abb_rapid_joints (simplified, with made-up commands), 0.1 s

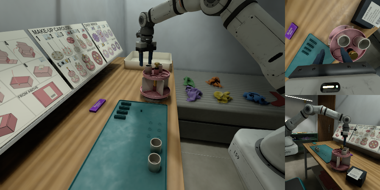R joints 50 48 60 0 72 -1, 498 -530 231, 0 0 -100, -77 -64 0, 53. Torso joints 502. Camera 469 288 483, 5 -87 -50, -100 -7 2
MoveAbsJ [50.5,48.1,59.6,0.1,72.2,-0.5], v10, fine, tool0;
g_MoveTo 52.5;
Set_torso [502.0];

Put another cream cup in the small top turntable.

MoveAbsJ [46.6,42.8,70.1,0.0,67.0,3.3], v500, fine, tool0;
